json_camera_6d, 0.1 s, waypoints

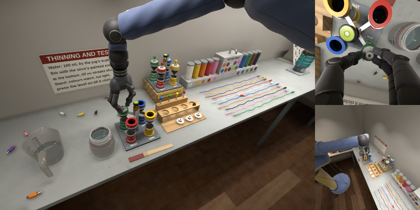R -174 0 802, -6 76 64, -73 40 -55, 24, tips 0 -24 176, 15 23 177, -15 24 178. Base. Camera 695, 7 -77 -63
{"arm": {"position": [-0.174, 0.000, 0.802], "rotation": [0.682, 0.504, -0.530, -0.729, 0.404, -0.553], "gripper": 0.024, "thumb": [0.000, -0.024, 0.176], "index": [0.015, 0.023, 0.177], "middle": [-0.015, 0.024, 0.178]}, "base": [0.000, 0.000, 0.000]}

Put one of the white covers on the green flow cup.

{"arm": {"position": [-0.174, 0.001, 0.803], "rotation": [0.682, 0.505, -0.530, -0.729, 0.404, -0.553], "gripper": 0.029, "thumb": [0.000, -0.024, 0.176], "index": [0.015, 0.027, 0.178], "middle": [-0.015, 0.027, 0.178]}, "base": [0.000, 0.000, 0.001]}
